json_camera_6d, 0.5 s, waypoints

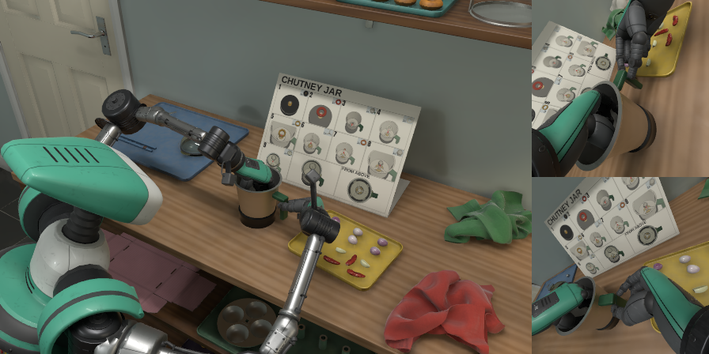R 53 68 1251, -68 -2 73, 72 -15 67, 9, tips 15 30 124, 16 64 125, 6 45 63, -10 43 56, -22 42 51. L -22 60 1321, -3 72 69, -98 12 -16, 23, tips 15 -21 125, 15 -73 125, 6 -43 74, -10 -41 65, -22 -39 59. Base. Camera 878, 0 -81 -58
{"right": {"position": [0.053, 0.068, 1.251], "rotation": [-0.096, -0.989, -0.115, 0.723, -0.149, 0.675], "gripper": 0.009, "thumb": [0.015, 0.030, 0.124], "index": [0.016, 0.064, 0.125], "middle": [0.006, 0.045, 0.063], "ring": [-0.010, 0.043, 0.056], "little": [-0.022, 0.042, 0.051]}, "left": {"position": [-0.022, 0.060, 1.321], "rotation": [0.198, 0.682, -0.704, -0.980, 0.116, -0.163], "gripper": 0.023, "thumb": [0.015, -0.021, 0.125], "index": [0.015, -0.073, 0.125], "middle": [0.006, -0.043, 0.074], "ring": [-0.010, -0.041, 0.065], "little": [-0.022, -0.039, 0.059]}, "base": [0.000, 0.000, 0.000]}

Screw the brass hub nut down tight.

{"right": {"position": [0.053, 0.068, 1.251], "rotation": [-0.095, -0.989, -0.115, 0.723, -0.148, 0.674], "gripper": 0.000, "thumb": [0.018, 0.043, 0.121], "index": [0.017, 0.052, 0.122], "middle": [0.006, 0.045, 0.063], "ring": [-0.010, 0.044, 0.056], "little": [-0.022, 0.042, 0.051]}, "left": {"position": [-0.021, 0.060, 1.324], "rotation": [0.890, 0.378, -0.256, -0.435, 0.533, -0.726], "gripper": 0.020, "thumb": [0.015, -0.024, 0.125], "index": [0.015, -0.071, 0.125], "middle": [0.006, -0.044, 0.074], "ring": [-0.010, -0.041, 0.066], "little": [-0.021, -0.039, 0.060]}, "base": [0.000, 0.000, 0.000]}
